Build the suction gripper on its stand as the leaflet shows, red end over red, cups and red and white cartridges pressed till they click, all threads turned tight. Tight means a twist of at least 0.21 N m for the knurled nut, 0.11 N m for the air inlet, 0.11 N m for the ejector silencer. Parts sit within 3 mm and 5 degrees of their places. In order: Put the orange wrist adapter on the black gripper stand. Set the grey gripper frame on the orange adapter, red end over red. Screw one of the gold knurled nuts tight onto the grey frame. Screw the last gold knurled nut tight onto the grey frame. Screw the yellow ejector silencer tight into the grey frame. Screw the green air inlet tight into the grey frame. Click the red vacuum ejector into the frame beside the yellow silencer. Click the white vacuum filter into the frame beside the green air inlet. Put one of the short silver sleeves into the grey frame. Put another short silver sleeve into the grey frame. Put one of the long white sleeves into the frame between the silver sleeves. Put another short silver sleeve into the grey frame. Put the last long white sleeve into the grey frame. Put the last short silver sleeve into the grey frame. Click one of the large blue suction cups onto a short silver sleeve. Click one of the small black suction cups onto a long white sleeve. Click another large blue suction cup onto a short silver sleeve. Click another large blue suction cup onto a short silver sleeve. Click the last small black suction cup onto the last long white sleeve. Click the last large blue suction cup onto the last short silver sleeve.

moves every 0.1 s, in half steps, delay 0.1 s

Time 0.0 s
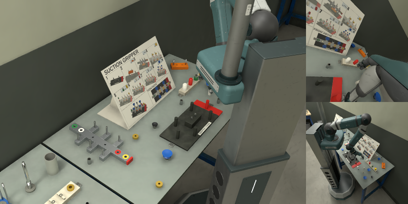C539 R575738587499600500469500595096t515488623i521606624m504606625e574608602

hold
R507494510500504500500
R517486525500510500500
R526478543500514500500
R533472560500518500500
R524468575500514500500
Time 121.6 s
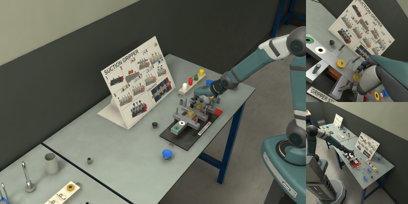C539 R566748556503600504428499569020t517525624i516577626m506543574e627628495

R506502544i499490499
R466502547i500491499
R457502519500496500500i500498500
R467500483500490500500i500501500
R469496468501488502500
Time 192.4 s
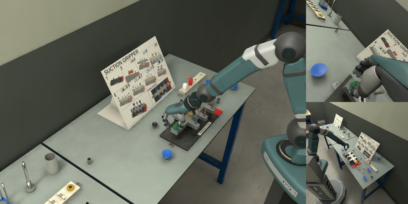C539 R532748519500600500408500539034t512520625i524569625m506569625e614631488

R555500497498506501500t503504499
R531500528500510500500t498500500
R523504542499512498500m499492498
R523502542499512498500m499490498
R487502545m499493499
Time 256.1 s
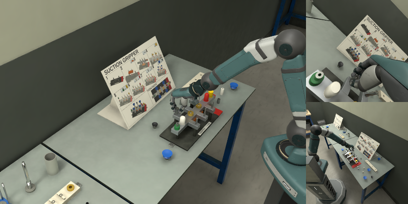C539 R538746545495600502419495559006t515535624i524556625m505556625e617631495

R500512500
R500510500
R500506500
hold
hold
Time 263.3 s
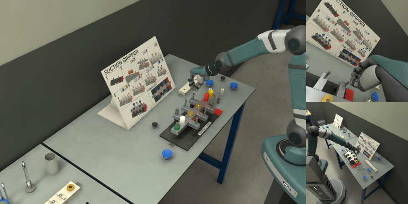C539 R560735574496600503438495578006t515537624i524557625m506557625e626629498

hold
hold
hold
R500504500
R502508499
R503512501
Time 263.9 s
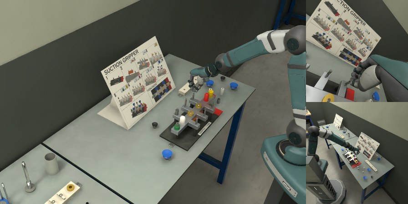C539 R560736574496600503438495578006t515537624i524557625m506557625e626629499

R501512502
R500512500
R499510498
R500510500
R500512500
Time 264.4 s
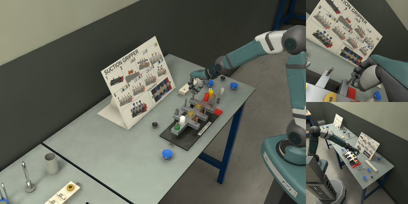C539 R560739574496600503438495578006t515537624i524557625m506557625e625630500

R500512500
R500512500
R502512499
R500510500
R500510500
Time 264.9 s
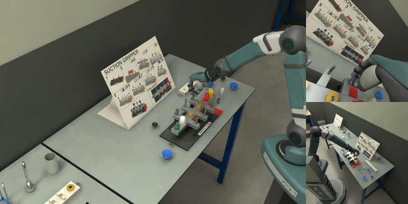C539 R560742574496600503438495578006t515537624i524557625m506557625e623631502

R500510500
R500512500
R500512500
R500512500
R500510500
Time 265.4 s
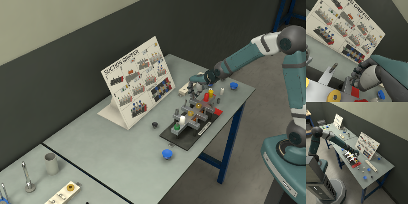C539 R560745574496600503438495578006t515537624i524557625m506557625e622632503

R500510500
R500510500
hold
R500502500
hold
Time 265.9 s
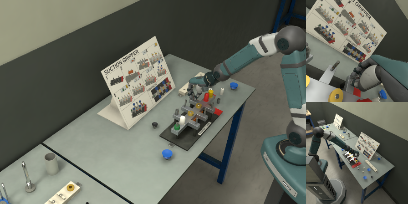C539 R560748574496600503438495578006t515537624i524557625m506557625e621633505

hold
Rt501508497i499495498m500496498
Rt500501500i500499500m500499500
Rt500498500i500502500m500502500
Rt500496500i500504500m500504500
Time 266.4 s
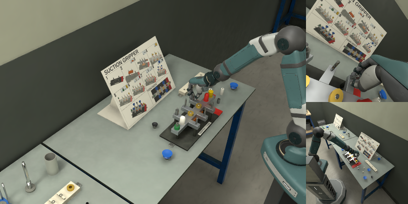C539 R560748574496600503438495578007t515535624i525558625m506558625e621633505

R500500500t500491500i500510500m500510500
Rt500489500i500512500m500512500
Rt500493500i499508500m500508500
Ri499503500m500503500
hold
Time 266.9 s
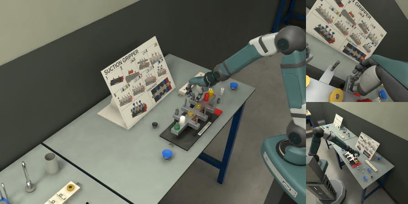C539 R560748574496600503438495578029t515525624i524570625m506569625e621633505

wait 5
R500480500t500493500i500506500m500506500
R501458502
R509444511500502500500
R519442526501504497500
R535452549501506494500
